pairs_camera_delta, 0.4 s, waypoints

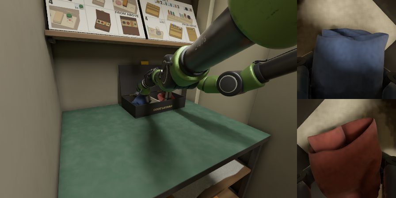R 122 7 1011, -16 87 47, 3 48 -88, 39, tips 0 -30 146, 12 27 147, -12 27 147. L -47 33 908, -14 83 55, -85 -38 36, 40, tips 0 30 146, 12 -28 147, -12 -27 147. Base. Camera 355, 4 -95 -31

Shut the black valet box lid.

R: position x=+0 y=-2 z=-1 grip=+65 thumb thumb_x=+0 thumb_y=-32 thumb_z=-1 index index_x=+0 index_y=+34 index_z=-1 middle middle_x=+0 middle_y=+33 middle_z=-1 | L: position x=+0 y=-4 z=-1 grip=+65 thumb thumb_x=+0 thumb_y=+32 thumb_z=+0 index index_x=+0 index_y=-33 index_z=+0 middle middle_x=+0 middle_y=-33 middle_z=+0 | base forward=+0 left=+0 turn_left=+0.0
